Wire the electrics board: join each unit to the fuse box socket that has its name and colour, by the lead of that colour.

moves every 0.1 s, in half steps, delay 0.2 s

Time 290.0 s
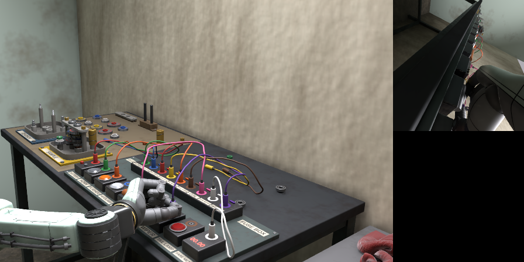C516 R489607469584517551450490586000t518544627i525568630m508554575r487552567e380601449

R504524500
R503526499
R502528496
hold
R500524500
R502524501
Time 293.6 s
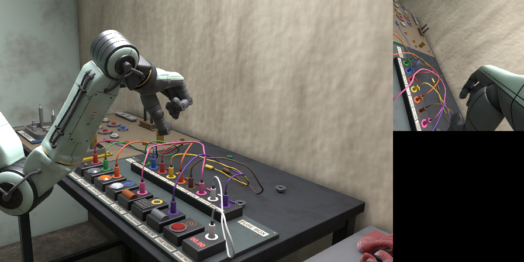C516 R488563483535591520530469590020t522529629i523584630m508552589r487548580e411589449

R523492552504514531500
R523496552503516530500
R524498550502516532500
R526500551503516533500
R525500553504516531500
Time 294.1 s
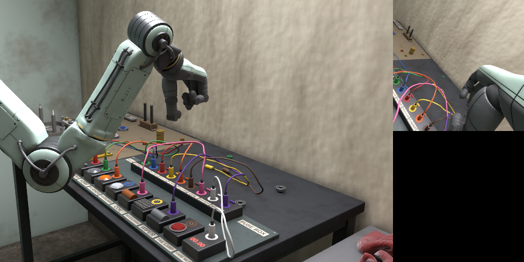C516 R493561498507598519551480583020t522529629i523584630m508552589r487548580e424580457

R523500552503516530500
R524502550502516532500
R524502555503514530500
R532502570502510519500
R538504584
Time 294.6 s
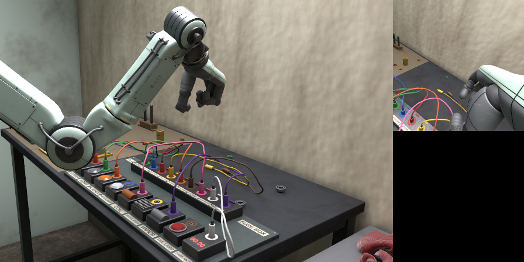C516 R499561512478595523567498574020t522529629i523584630m508552589r487548580e433570466

R540514594
R539530591501500498500
R536552581
R532572570
R526588556
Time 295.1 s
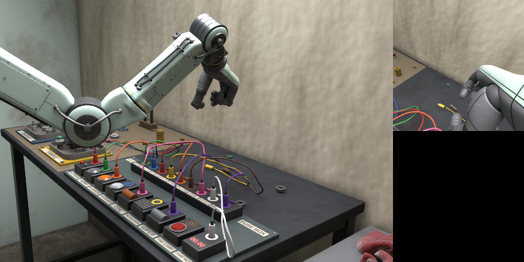C516 R509566536472593524569502572020t522529629i523584630m508552589r487548580e439562478

R520596544
R517598538
R517600538
R517602538
R515600532
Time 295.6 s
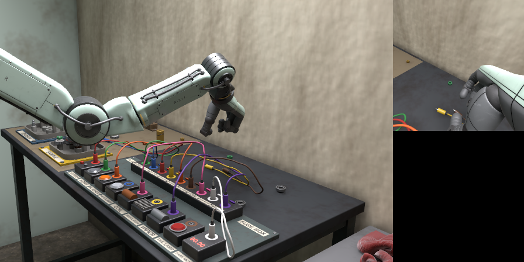C516 R516591550472593524569502572020t522529629i523584630m508552589r487548580e436562484

R511592523
R506578514
R504544506
R502514501
hold
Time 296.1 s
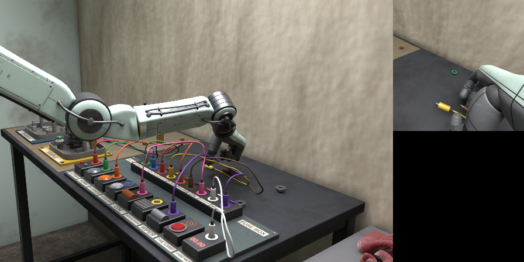C516 R518615557472593524569502572020t522529629i523584630m508552589r487548580e436561488

hold
R489510512498498495500t500501500i500498500
R480522526496494491500t501505500i501495500
R478532525495494493500
R487530516498496495500i500496500
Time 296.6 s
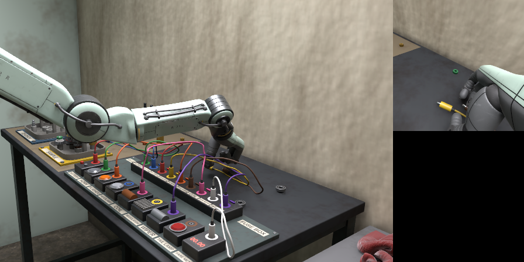C516 R517617559475594523568500573019t522529629i523583630m508552589r487548580e435562488

R496522504499498497500i500498500
Rt500501500
R500500500t499499500i500498500
Rt500503498i501494498m500500497r500500498
Rt501508497i502490496m500499496r500500496
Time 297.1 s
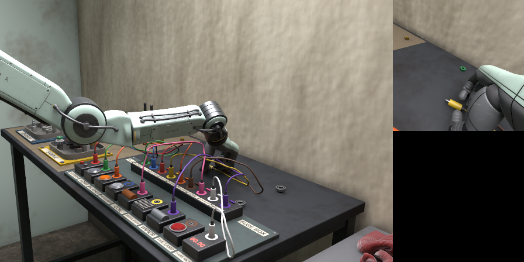C516 R515622561478595520566500575012t523534628i523578630m508552589r487548580e433564490

Rt500501501i500502501m500500501r500500501
R500502500t499499502i499501502r500500502
R497504501t499500502i500498503
R497506501t499503501i500496501
Rt500503501i501495500
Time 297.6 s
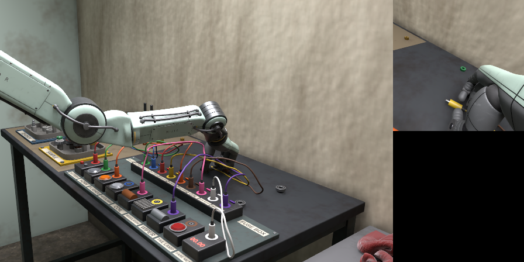C516 R515622562478595521566499575007t523538628i524575630m508552589r487548579e432564490

Rt500504501i501495500
Ri501495500
Rt500501499i500498498
Rt501507496i501493495m500500497r500500497
Rt501513493i502488492m500499496r500500496
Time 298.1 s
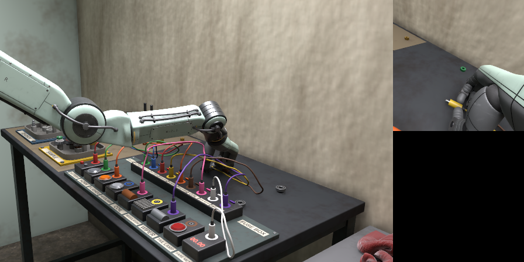C516 R515622561478595521566499575000t523541629i525568632m508552590r487548579e432564490

Rt502514493i503487492
Rt502514494i503486493m500500496r500500497
R499502502m500500496r500500497
Rm500500496r500500497
R498500499t502514494m500500496r500501497
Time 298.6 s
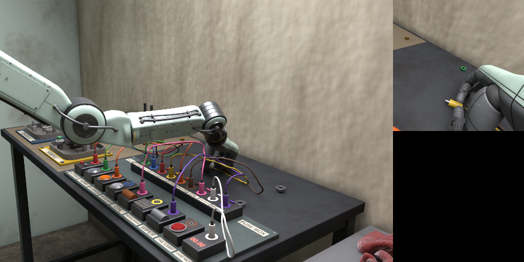C516 R515622562478595520566499575000t523542627i526566629m508552584r487549575e432564490

R498494499m500500496r500501497
R500488500t502513494i502489493m500500496r500501497
R500480500t501509496i501492496m500500497r500501497
R500472500t501506498i501495498m500501498r500501497
R500474500r500501498
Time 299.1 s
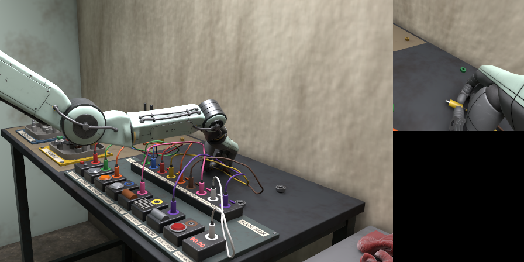C516 R515621562478595520566500575000t522542628i525566630m508552578r487550570e432565490

Ri501494497m500502499r500502499
hold
hold
R498470499502494492500
R497438496502488483500
